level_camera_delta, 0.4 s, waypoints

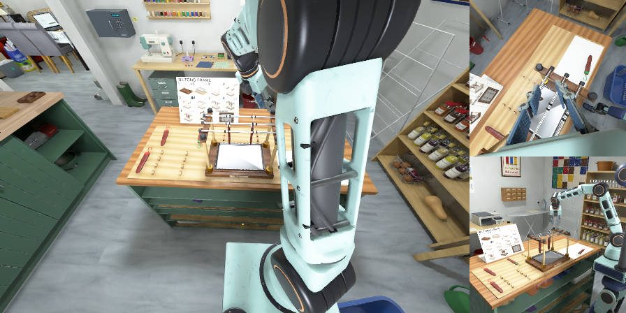R 125 360 586, 43 86 29, 66 -7 -75, 37. Base. Camera 718, 0 76 65, 100 0 0

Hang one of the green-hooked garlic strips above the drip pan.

R587526460470451493500 B500500500
